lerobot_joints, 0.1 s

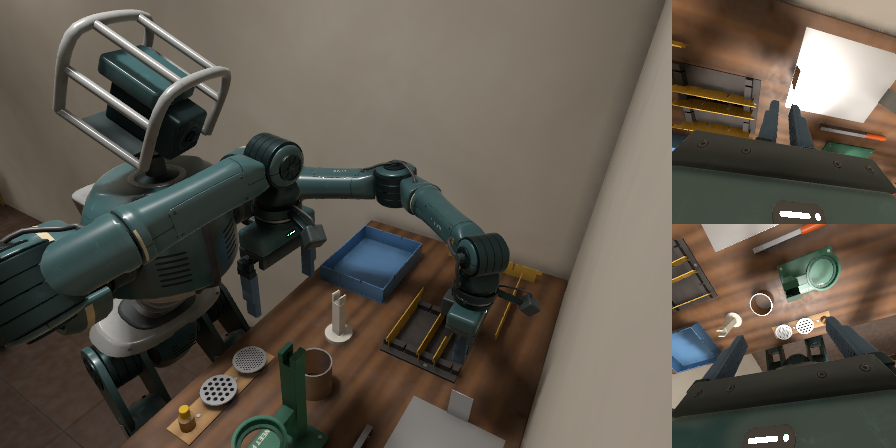R joints 123 19 -87 99 -57 98 -97, 352 -18 307, 0 0 -100, 0 -100 0, 110. L joints 97 27 -93 64 -84 94 42, 581 183 146, -1 0 -100, 8 -100 0, 15. Torso joints 324. Base. Camera 739 -400 741, -51 69 -51, 80 60 1
{"right_j1.pos": 122.9, "right_j2.pos": 18.9, "right_j3.pos": -86.8, "right_j4.pos": 99.0, "right_j5.pos": -56.8, "right_j6.pos": 97.9, "right_j7.pos": -96.6, "right_grip.pos": 100, "left_j1.pos": 97.5, "left_j2.pos": 26.6, "left_j3.pos": -93.1, "left_j4.pos": 64.3, "left_j5.pos": -83.7, "left_j6.pos": 93.5, "left_j7.pos": 42.4, "left_grip.pos": 14, "t1.pos": 324.1, "forward.pos": 0.0, "left.pos": 0.0, "turn_left.pos": 0.0}

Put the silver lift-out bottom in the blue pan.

{"right_j1.pos": 122.9, "right_j2.pos": 18.8, "right_j3.pos": -86.8, "right_j4.pos": 99.0, "right_j5.pos": -56.8, "right_j6.pos": 97.9, "right_j7.pos": -96.5, "right_grip.pos": 100, "left_j1.pos": 95.0, "left_j2.pos": 22.6, "left_j3.pos": -93.7, "left_j4.pos": 59.0, "left_j5.pos": -85.0, "left_j6.pos": 91.1, "left_j7.pos": 40.8, "left_grip.pos": 22, "t1.pos": 324.1, "forward.pos": -0.1, "left.pos": 0.0, "turn_left.pos": 0.0}
